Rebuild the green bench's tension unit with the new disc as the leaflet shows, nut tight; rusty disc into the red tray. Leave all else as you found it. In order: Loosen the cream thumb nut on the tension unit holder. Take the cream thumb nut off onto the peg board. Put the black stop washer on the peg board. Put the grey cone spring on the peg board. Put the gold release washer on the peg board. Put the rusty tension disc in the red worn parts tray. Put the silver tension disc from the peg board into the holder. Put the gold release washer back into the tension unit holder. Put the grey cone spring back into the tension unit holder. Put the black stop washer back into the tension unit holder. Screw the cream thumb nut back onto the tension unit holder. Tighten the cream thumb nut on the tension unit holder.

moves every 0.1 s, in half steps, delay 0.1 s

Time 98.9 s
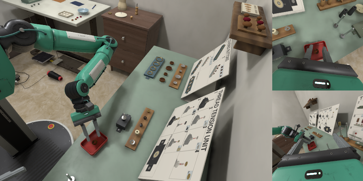C546 R446624276581507559557517420110e314639217 L473659330533576445415500448034e472622452

L555428501503460501500
L586458503503454501500
L604486504501452502500
L609496505501450502500
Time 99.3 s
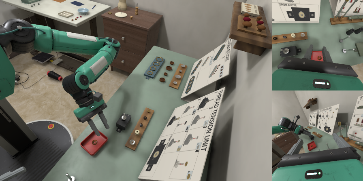C546 R446624276581507559557517420110e314639217 L486646330547578458434500425034e478620444

L606502504501450502500
L606512504501450502500
L593534506500454500500
L566564504500462500500
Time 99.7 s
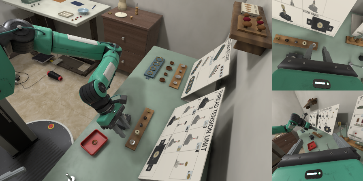C546 R446624276581507559557517420110e314639217 L509648331557579478464499407034e480623436

L534580502502472499500
L513576502502482499500e494528483
L501554502500490500500
L498526501
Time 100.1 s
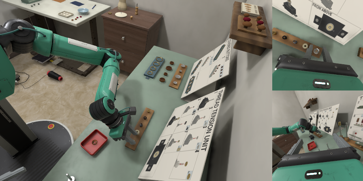C546 R446624276581507559557517420110e314639217 L516664331560579489482500402034e479630430

hold
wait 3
L498510501
L497522502
L497526502
